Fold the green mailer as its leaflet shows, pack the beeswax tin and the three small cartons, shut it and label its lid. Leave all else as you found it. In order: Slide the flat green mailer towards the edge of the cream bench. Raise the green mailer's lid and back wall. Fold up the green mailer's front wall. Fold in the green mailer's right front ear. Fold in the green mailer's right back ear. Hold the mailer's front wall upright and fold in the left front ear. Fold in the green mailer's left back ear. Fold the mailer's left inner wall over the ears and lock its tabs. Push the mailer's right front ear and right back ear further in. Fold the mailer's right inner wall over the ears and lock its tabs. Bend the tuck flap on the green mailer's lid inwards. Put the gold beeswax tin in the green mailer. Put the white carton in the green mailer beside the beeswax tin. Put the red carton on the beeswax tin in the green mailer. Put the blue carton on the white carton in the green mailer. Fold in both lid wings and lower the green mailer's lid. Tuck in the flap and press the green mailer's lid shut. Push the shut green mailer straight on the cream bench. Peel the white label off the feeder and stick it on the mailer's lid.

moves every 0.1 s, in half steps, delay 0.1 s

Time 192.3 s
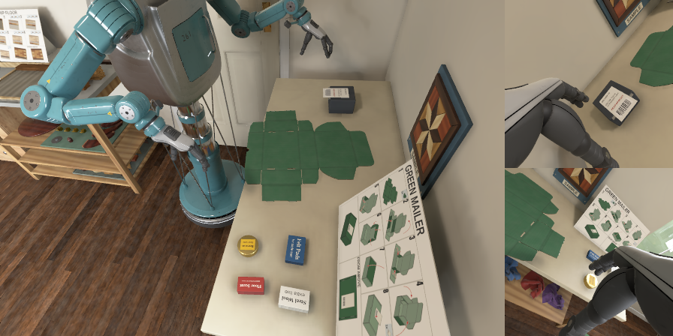C548 R436648392500600500593500463096t515488623i521606624m504606625e342601412 L554647545500600500407500538096t515512623i521394624m504394625e474625588

hold
R528502504500498500500t500506501i500494501m500494500 L488490483500496500500t500494501i500506501m500506500
R573506507500496500500t500511501i500489501m500488500 L470476457500490500500t500489501i500511501m500512500
R603502515500496500500t500511501i500488501m500488500 L460466437500488500500t500489501i500512501m500512500
R606492526500496500500t500506500i500495500m500490500 L456462432500486500500t500494500i500505500m500510500
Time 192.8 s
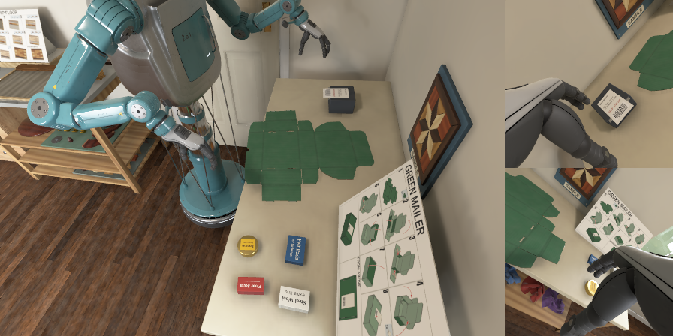C548 R449649394500600500594500465083t515497624i521595626m504596625e354605402 L549643537500600500405500532083t515502624i521405626m504404625e474626584

R599482543500494500500t500505500i500496500m500495500 L455462434500486500500t500495500i500504500m500505500
R590474556499494498500t500504500i500498500m500499500 L454462437500486500500t500496500m500501500
R585470558501494498500t500511501i500493501m500498500 L466472452500490500500t500488501i500508501m500502500
R583472554501494498500t500502500i500499500m500499500 L485488477t500498500i500501500m500501500
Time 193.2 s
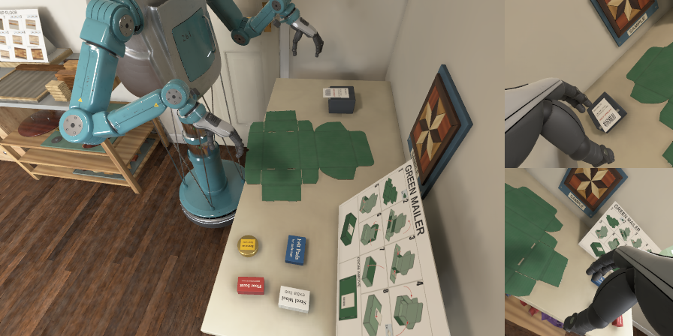C548 R469644404500600500595500468073t515503625i521591626m504592625e377614396 L540635525501600500403501523073t515496625i521409626m504408625e476628574

R586476549500494500500t500507500i500496500m500497500 L499498496501498502500t500501500
R592480547500494500500t500496499i500502499m500499500 L501500502
R594482542501494498500t500497500m500501500
R594484540501494498500m500501500
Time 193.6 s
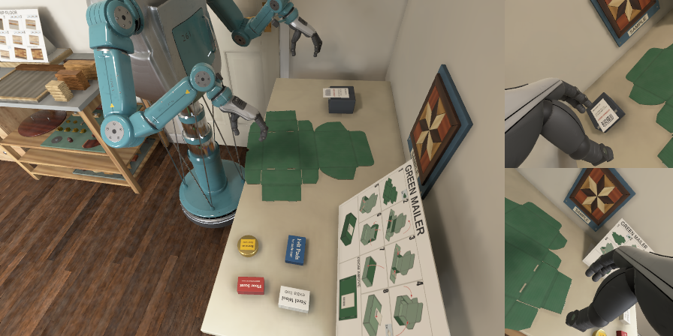C548 R488640414500600500596500472070t515505624i521590625m504590625e401620400 L540635524500600500402500522073t515497625i521409626m504409625e476628573

R594484540500494500500t500498500
R594484542500494500500
R594484540499496498500
R594484540499496498500
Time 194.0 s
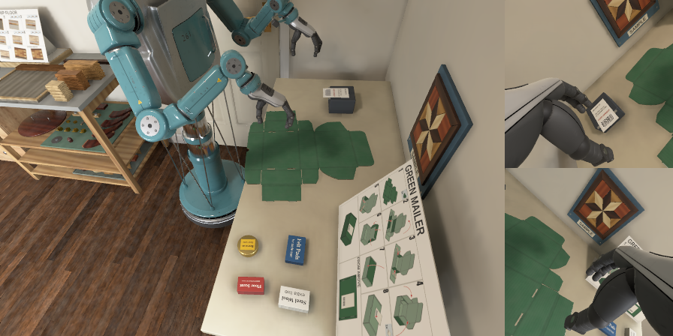C548 R508636423499600500597501476073t515503624i521591625m504591625e423619407 L540635524500600500402500522073t515497625i521409626m504409625e476628573

R569488529499496498500
R531494513
hold
R499500498501500498500
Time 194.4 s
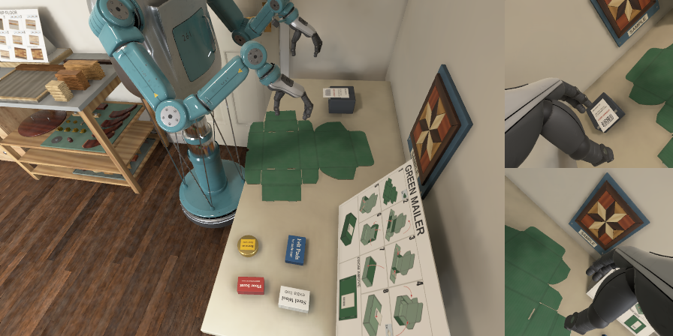C548 R517635427499600499597500478073t515503624i521591625m504591625e431617410 L539635524500600500402500522073t515497625i521409626m504409625e476628573

hold
hold
B499496502
B495486507
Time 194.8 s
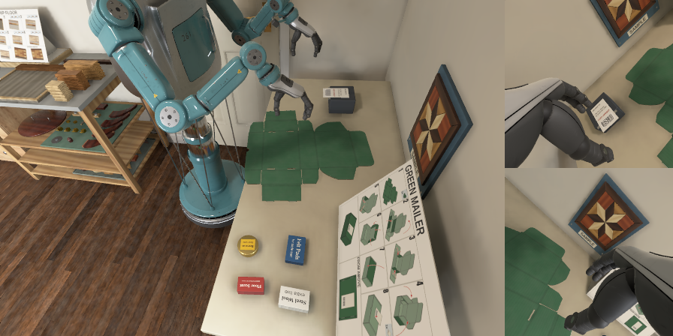C548 R517635426500600500598500478073t515503624i521591625m504591625e431617410 L539635524500600500402500522073t515497625i521409626m504409625e476628573

B490472514
B486460520
B483451525
B481446527
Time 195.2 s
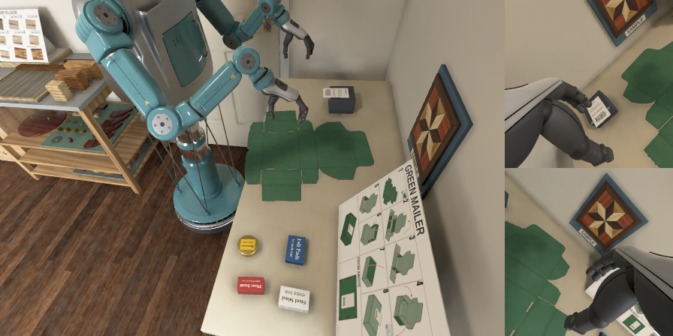C548 R510635420500600500599500484073t515503624i521591625m504591625e425617398 L527635518500600500401500516073t515497625i521409626m504409625e461628564

B481445528
B482448526
B485455523
B488465518
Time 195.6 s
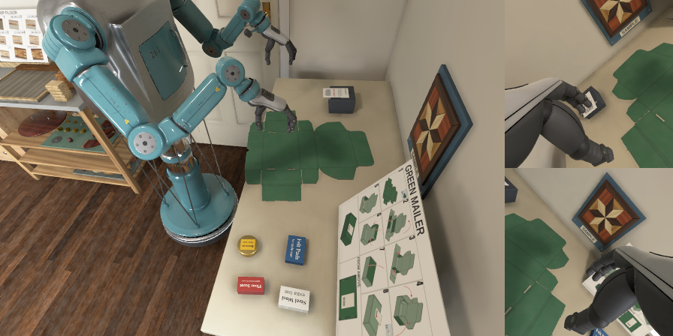C548 R501635409500600500600500491073t515503624i521591625m504591625e418617381 L510635509500600500400500508073t515497625i521409626m504409625e440628549

B492478511
B497492504
hold
hold
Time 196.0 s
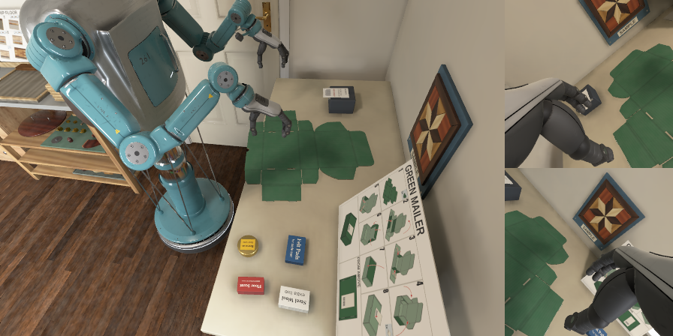C548 R499635407500600500600500494073t515503624i521591625m504591625e417618377 L506635506500600500400500506073t515497625i521409626m504409625e435628545

hold
hold
hold
hold
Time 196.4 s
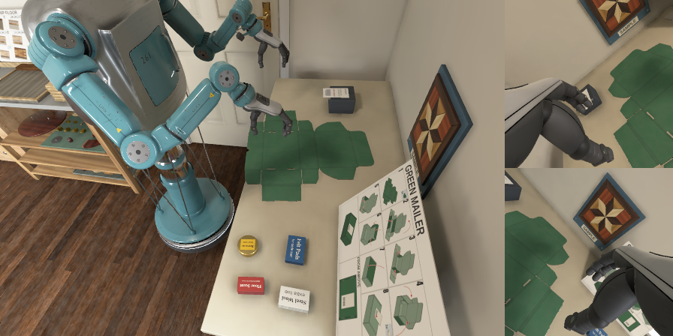C548 R500635407500600500600500493073t515503624i521591625m504591625e417618377 L506635507500600500400500506073t515497625i521409626m504409625e436628545

hold
R500508500e501508502 L500506500e499508498
R500518500e501522504 L500518500e499520496
R500532500e502538506 L500532500e501534496
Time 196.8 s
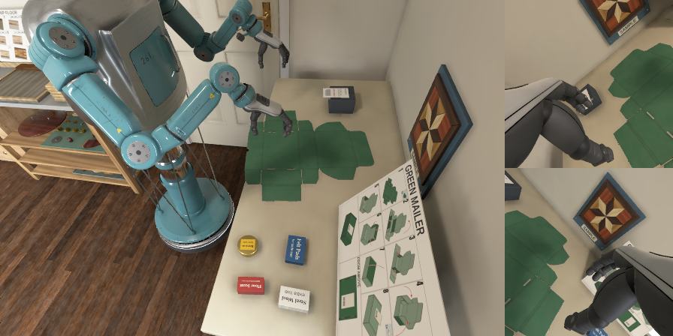C548 R500637407500600500600500493073t515503624i521591625m504591625e417620377 L506637507500600500400500506073t515497625i521409626m504409625e435630545

R500542500e502548506 L500542500e501544496
R500552500e500554506 L500552500e497550497
R500554500e500554506 L500554500e497550497
R500552500e501552504 L500552500e499548498
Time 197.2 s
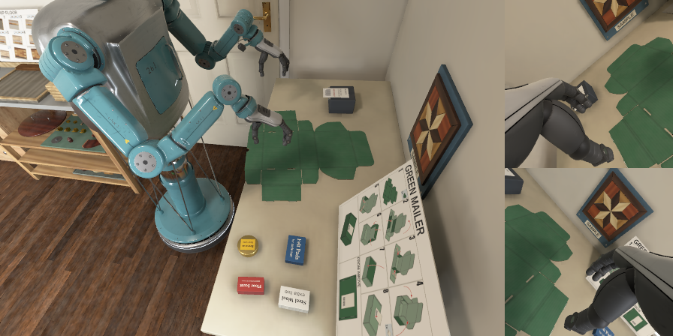C548 R500647407500600500600500494073t515503624i521591625m504591625e417631379 L506647507500600500400500506073t515497625i521409626m504409625e435640544

R500546500e502550501 L500546500e503546497
R500544500501500502500e505548503 L500542500501500502500e505546496
R500542500e505548503 L500542500e505544496
R502540499e506546500 L502540499e504544499
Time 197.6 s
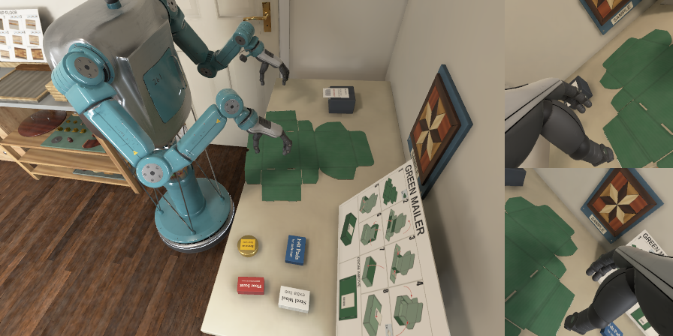C548 R500657407499600500600501494073t515503624i521591625m504591625e417641379 L506657507499600500400499506073t515497625i521409626m504409625e435650544

R500540500e504548501 L502540499e504544499
R500540500e504548501 L500540500e501546498
R500542500e504548501 L500542500e501546498
R500540500e504548501 L500540500e504546499
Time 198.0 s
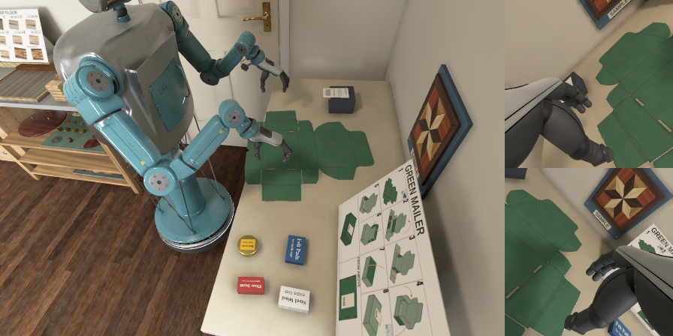C548 R500666407499600500600501493073t515503624i521591625m504591625e418651379 L506666507499600500400499506073t515497625i521409626m504409625e436660543

R500542500e504550501 L500542500e502546499
R500540500e504548501 L500540500e504546499
R500538500e506548500 L500540500e503546497
R501534502e507548502 L500534500499500498500e505546496
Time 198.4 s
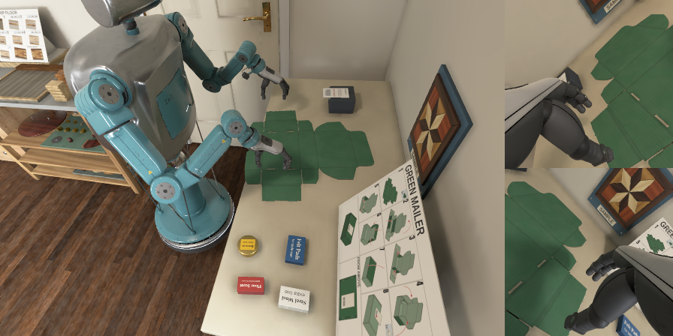C548 R500674407499600500600501493073t515503624i521591625m504591625e419662379 L506674507499600500400499506073t515497625i521409626m504409625e436669543

R500526500499500498500e511548503 L500526500e511544495
R500514500e507532504 L500516500e509530495
hold
L498500501
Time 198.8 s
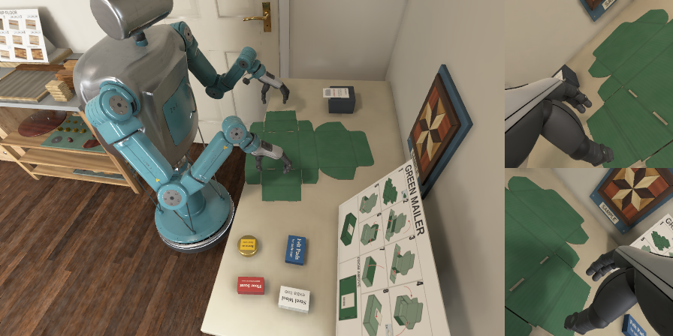C548 R500678407500600500600500493073t515503624i521591625m504591625e421669380 L506678507500600500400500506073t515497625i521409626m504409625e438676542

hold
hold
R500502500
R511510496501500502500 L513512502501500502500
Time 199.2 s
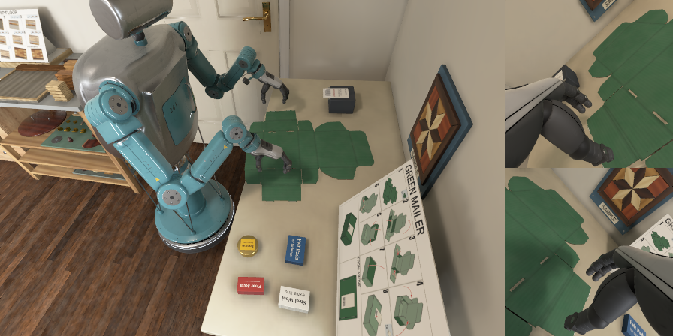C548 R500678407500600500600500493073t515503624i521591625m504591625e421668380 L506678507500600500400500506073t515497625i521409626m504409625e438676542

R543536489500500506500 L544536507500500506500
R572560482501498510500 L571560514499500511500
R584570481502498512500 L582570517500498513500
R572566482502500512500 L572566516501498510500
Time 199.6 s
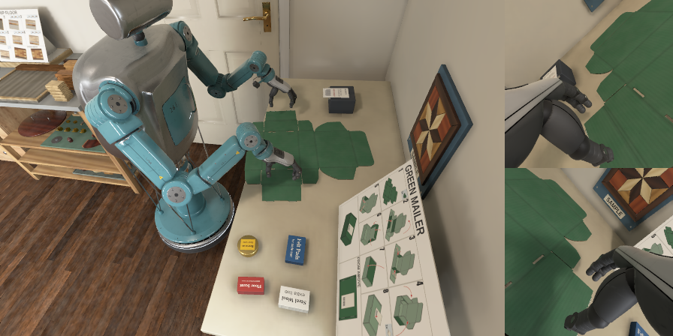C548 R512688403493600501600507494073t515503624i521591625m504591625e427665382 L518689509492600500400492506073t515497625i521409626m504409625e443674541

R549558489500500506500 L547558509500500506500
R525550494499500502500 L525550505501500502500
R510544497 L511544501
R502536499e494502494 L502536499
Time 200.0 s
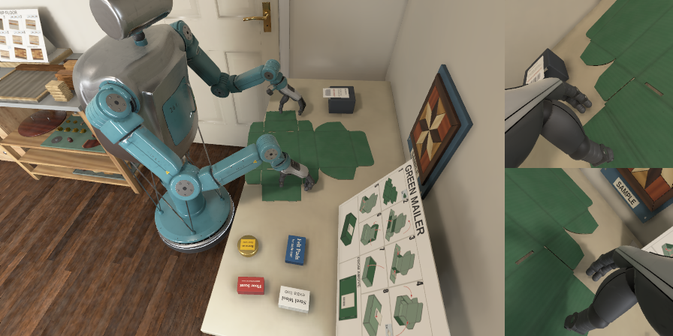C548 R519699402489599500599511494073t515503624i521591625m504591625e431664385 L525700510489599501401489505073t515497625i521409626m504409625e444673540

R500522500 L500520500
hold
hold
R490508501 L490508501
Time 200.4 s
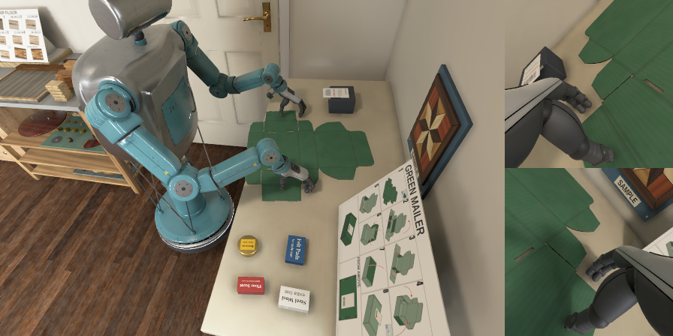C548 R519701402491600500599509494072t515503624i521590625m504590625e431663384 L525701510491600501401491506072t515497625i521410626m504410625e443674540

R482508501m500502501 L482506501
R475506501 L477506501m500500501
R470506499m500498501 L475504499i500501500
R448508487501506504500 L471504488499506504500m500502501
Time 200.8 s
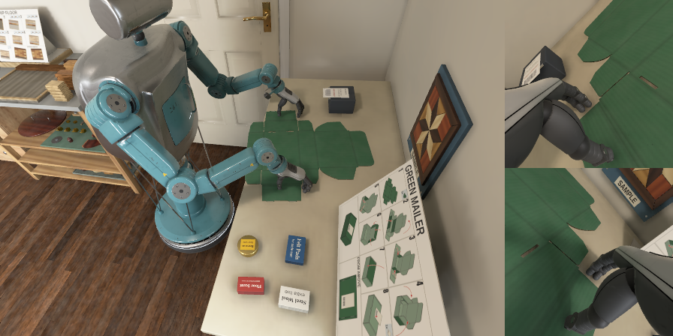C548 R515701402491600500599509494075t515503624i521591625m504594625e427665382 L521701510491600501401491505074t515497625i521409625m504407625e440675541

R423508475501510504500m500496500 L465506473499512504500
R408508467501514504500m500495500 L460506464501514504500m500503500
R407508468501514504500 L461506460501514504500m501503500
R409506469500514506500 L461506462499514504500i500501500m501503500
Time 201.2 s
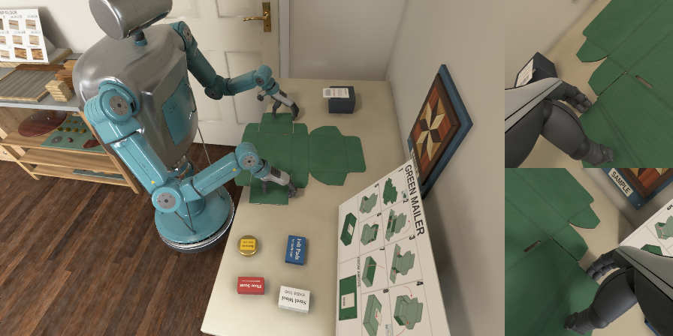C548 R498701397492600502599508486073t515503624i521591625m504592625e412671376 L514701504491600502401491514073t515497625i521409625m504409625e436676541

R414502472499514504500i500500501m500496501 L464502463499514502500
R444482488501504502500 L479478473499512498500
R475460508501490498500 L501454483498512492500
R493456531500472487500m500501500 L524448484492518480500m500499500
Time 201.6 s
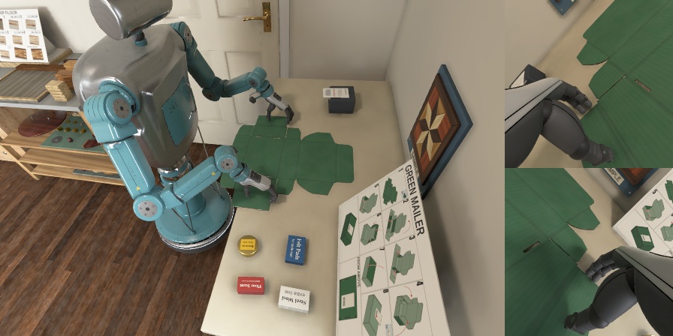C548 R486697394493600502598507484072t515503624i521591626m504588626e402672372 L510696498494600502403494523072t515497625i521410625m505411625e436677540

R496470547502458480500i500500499m500502499 L541458477488526466500
R496480556503452476500m500503499 L548462471486532460500
R499482557503450474500 L548468471486530460500
R503482558503450474500 L531480484490518474500
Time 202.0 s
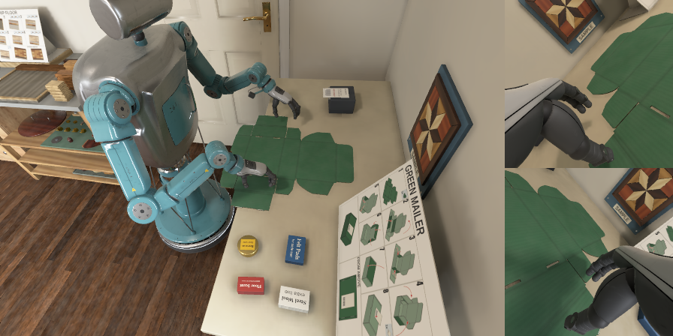C548 R487691405509600503598491517073t515503624i521591625m504591625e398671369 L521688492519598491412521542072t515497625i521410625m505410625e436676544

R503484551503454476500 L511494495
R504488532504470484500
hold
hold
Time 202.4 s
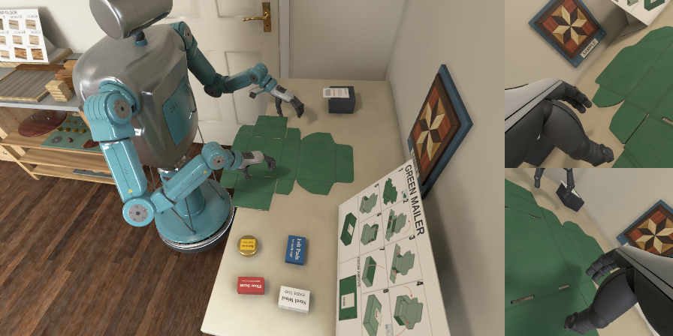C548 R488689413519598508590479539073t515503624i521591625m504591625e397669366 L522687491523597488414526544072t515497625i521410625m505410625e436675545

hold
Li500499500
Lt516493501i501491498m500496500
Lt544467494i502473492m500482500
Lt556441478i504460482m500460494
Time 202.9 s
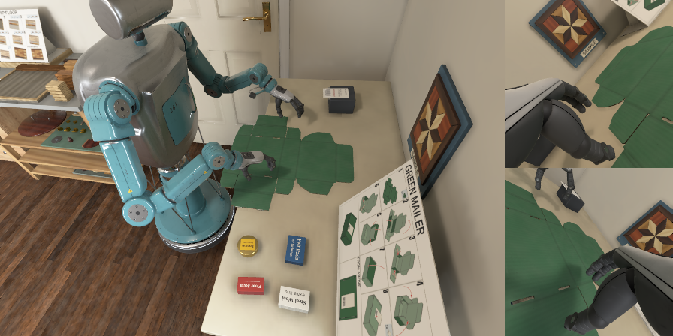C548 R488689413519598508590479538073t515503624i521591625m504591625e397669366 L522687491523597488414526544073t532490626i522400624m504405626e436675545

Lt540423460i504463480m500451485
Lt502425454i504473480m500461482
Lt485450467i502486488m500479486
Lt482476486i501492492m500490491
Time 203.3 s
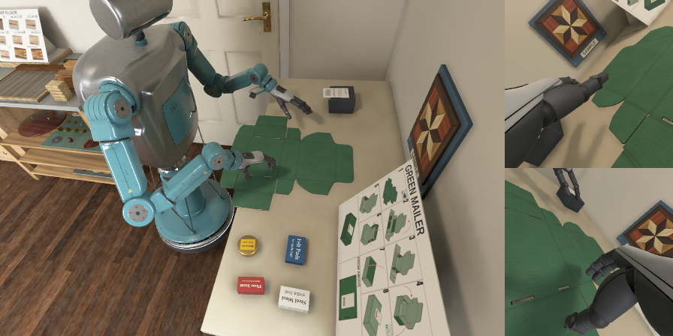C548 R488689413519598508590479538073t515503624i521591625m504591625e397669366 L522687491523597488414526544031t567404578i526360601m504355610e436675545

Lt489493498m500493493
Lt494497499m500494494
Rt517509501i500509499m500504501
Rt543531495i502524494m500517500
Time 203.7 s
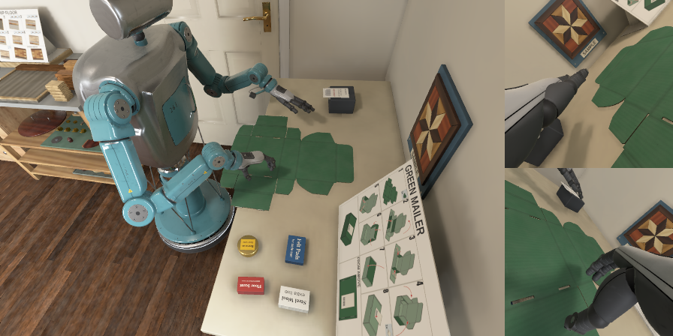C548 R488689413519598508590479538073t518504625i521592625m504592625e397669366 L522687491523597488414526544029t556396575i527357597m504347602e436675545

Rt556557479i504539483m500539494
Rt540575461i505540476m500548485
Rt500577453i503526482m500539482
Rt483552465i502513490m500522486
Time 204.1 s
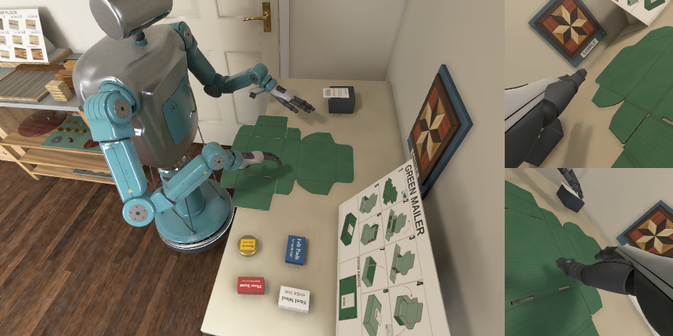C548 R488689413519598508590479538045t576578590i526636604m504640614e397669366 L522687491523597488414526544029t555396574i527357597m504347602e436675545

Rt482524485i501507493m500510491
Rt491506497m500507493
R494504502500498500500t496502500m500505495 L498498499497500503500
R466516506504488499500 L492496494479496521500
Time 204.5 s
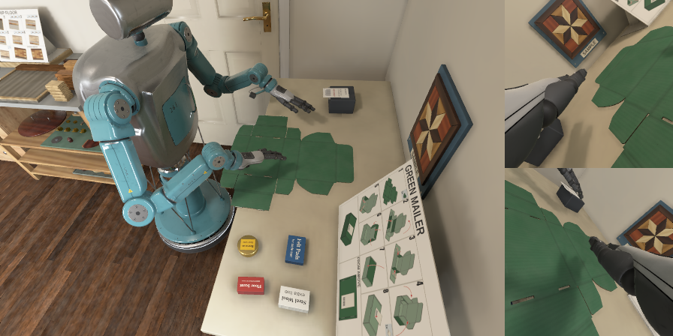C548 R487689413519598508590479539030t557603575i527643598m504652603e397669366 L522687491522597488414525543029t555396574i527357597m504347602e436675545

R435528512506476498500i500501499 L488492489460490539500
R419536514508470498500 L486488488450486549500
R419538514508470498500 L488486489449484551500
R421538516508470498500 L491486492451486551500
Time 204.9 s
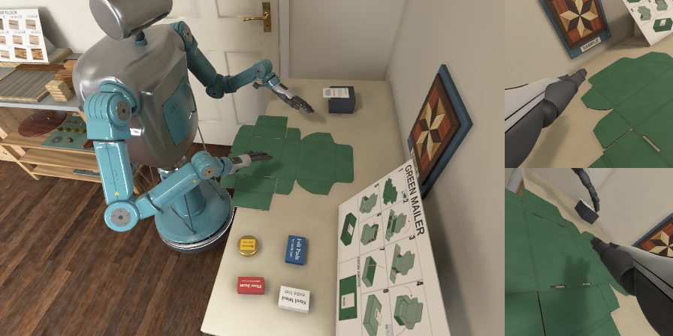C548 R472696416519597516580476554030t556604575i527644596m504653602e383664358 L518684488494590457405507529029t555396574i527357597m504347602e439675541

R422538518510470497500 L496484495450486549500
R424538519510468499500 L499484498450484549500
R424538519508468500500 L504482501451482551500
R427538520508470498500 L509484501451482551500e512498486
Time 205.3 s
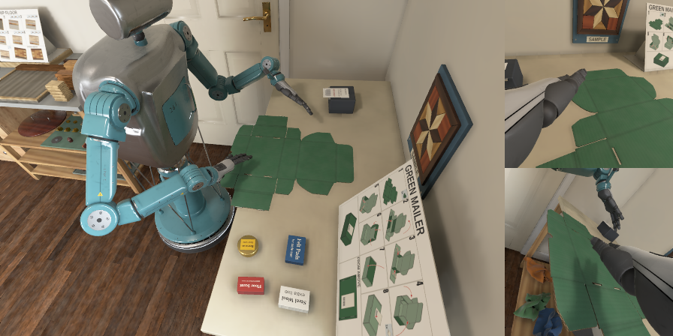C548 R455704420515595526565470570030t556604575i527644597m504653602e375655350 L517680486472562426404480520029t555396574i527357597m504347602e442675537

R431540519508472498500 L513486502451480551500e510496497
R450542513506480498500 L516488505453478550500e507498496
R471544509504490499500 L521490506454476549500e503498503
R485544507504496499500 L525494505454476549500e501500498
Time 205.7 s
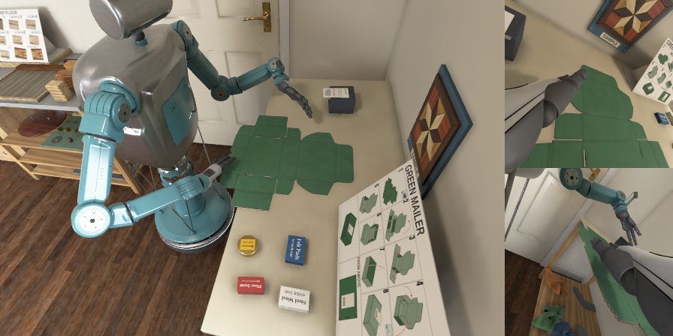C548 R444712424513594532554466577030t556604575i527644597m504653602e374651348 L520675486470520407414452518029t555396574i527357597m504347602e444675536

R493542504504498499500 L528496508457474551500e499500498
R496542501 L531498507457472551500e498502499
R496540501502500499500 L535502510458472553500e497502503
R496528501 L536508514458472553500e494502502
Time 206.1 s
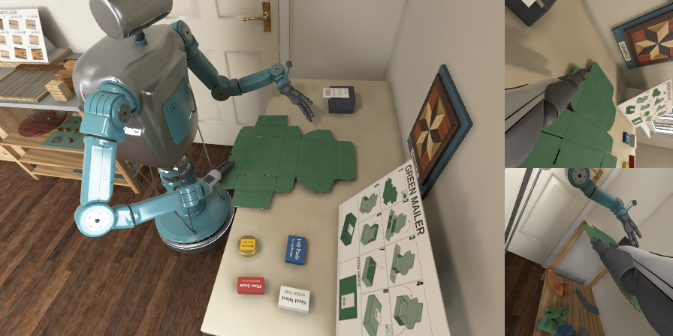C548 R443721425514593535553463576031t556604575i527644597m504655601e373655351 L528673488489480403433429522029t555396574i527357597m504347602e444675536

L534512517459472552500e492502502
Rm501498502 L535518519459472552500e492502500
L533520513460476548500e494502502
L526518484474492531500e514494498
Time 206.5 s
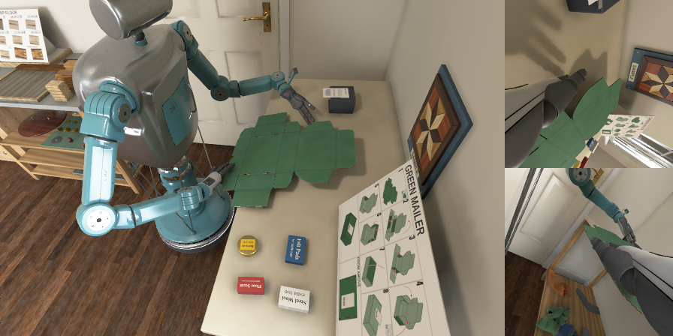C548 R443722425514593535553463576030t556604575i527644597m504654601e373656351 L537675492520454414457417535029t555396574i527357597m504347602e443675536

L520514450488512510500e540484486
Rm500498503 L517512432496522499500
R502496499 L515510433498522499500
R508472500498500501500m500497503 L508506458499514498500
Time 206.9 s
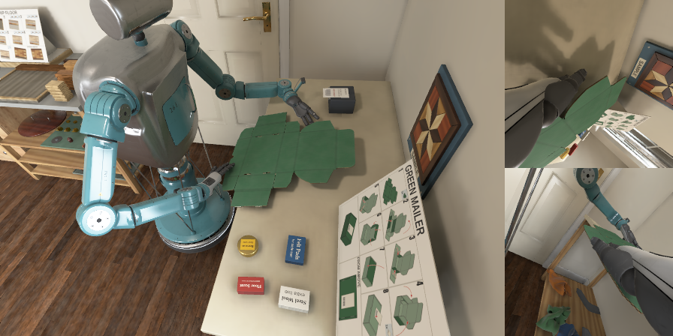C548 R443722425514593535553463576030t556604575i527644597m505654602e373655351 L540678480512449415466418545029t555396574i527357597m504347602e453671532

R520448502495498504500m500498502
R544444507495498506500
R566454511495498506500m499501499
R587470517495496506500m499501499
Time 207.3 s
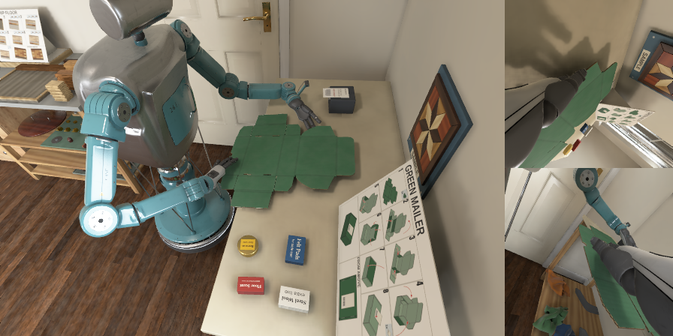C548 R451712426511594532553467578029t556604575i527644597m505652603e380656350 L540678478509449415466418546029t555396574i527357597m504347602e455670531

R603482521496494507500
R609488523496494507500m500501499
R605492522498494507500
R581510517497496505500
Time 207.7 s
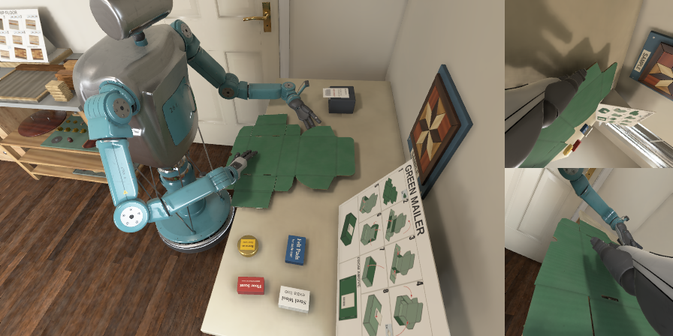C548 R473709430504595530551473581030t556604575i527644597m504653602e401663359 L540678478509449415466418546029t555396574i526357597m504347602e455670531

R552532511499496502500
R525546505
R506550500 Li501500500
R498536501
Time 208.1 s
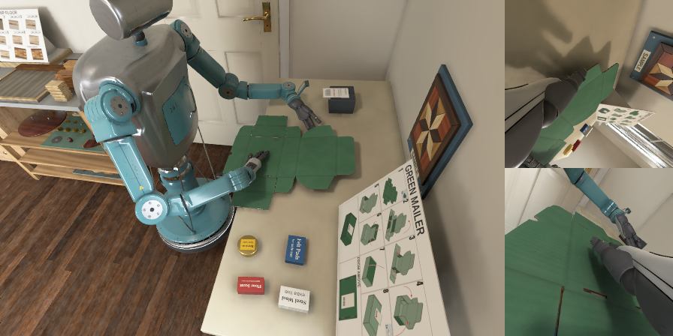C548 R481716432503595531550472582033t556604575i527645595m506658596e407666365 L540679478510449415466418546030t555396574i527356596m504347602e455670531

R496522499m498496505 L502498499
Ri500497504m497496506
Rm497495507 Li500501501
R498512499i499496505 L500498500498502499500
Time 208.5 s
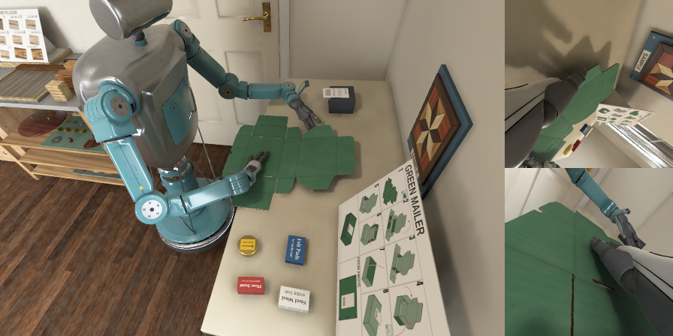C548 R481717432505595532550470581035t556604575i527647592m506660594e406666365 L540678478510449415467418546030t555396574i527356596m504347602e455670531

Ri499495506m497492511 L490486503489516497500i500501502
Ri499495507m496491511 L477472507479530492500
Ri499494507m496490512 L463472503476534484500i499502503
Ri499494507m496490512 L453480496478532475500i499501501
